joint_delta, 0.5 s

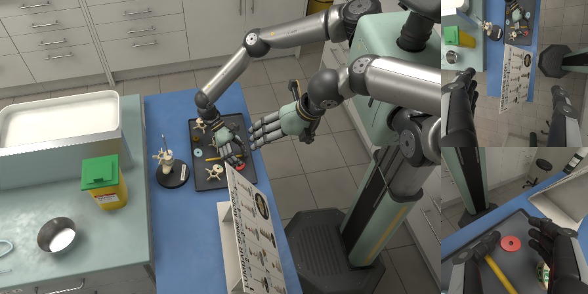R joints 68 25 -118 49 -57 60 57, 456 -152 57, -49 65 -58, 61 74 30, 48, tips 0 -34 145, 23 32 147, 0 32 147, -23 32 147. L joints 1 142 35 138 -34 38 -172, 393 146 541, 25 -26 -93, -97 -4 -25, 126, tips 0 76 145, 23 -74 147, 0 -74 147, -23 -74 147. Torso joints 934. Base. Camera 572 718 1274, -3 -61 -79, -99 10 -4

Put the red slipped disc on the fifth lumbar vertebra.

R471442441401540564494501i500500500m500500500r500500500 B500500500
